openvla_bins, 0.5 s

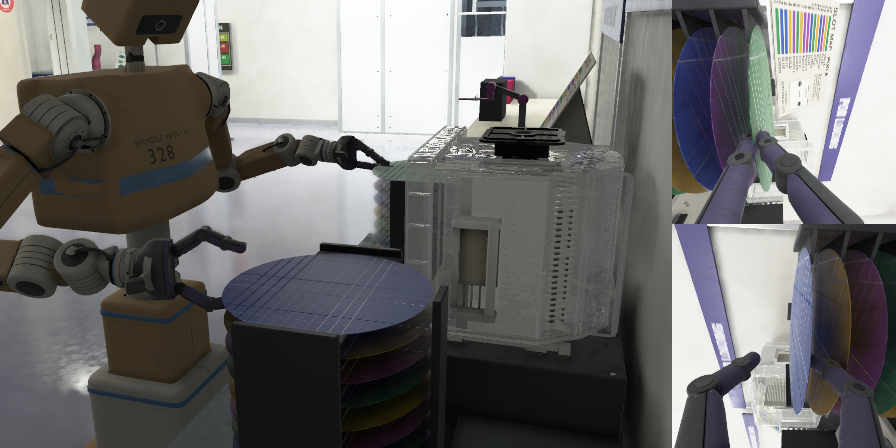R -142 68 975, 99 2 -12, 2 96 29, 53, tips 0 -36 146, 0 34 147. L 128 -180 1750, 86 10 -51, -5 -96 -27, 0, tips 0 -24 142, 0 -36 158. Base. Camera 1455, -2 -96 -29

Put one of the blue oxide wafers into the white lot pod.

127 128 128 128 128 128 111 128 128 128 128 129 128 84 116 151 126 150 129 0 128 127 125 128 136 124 128 128 128
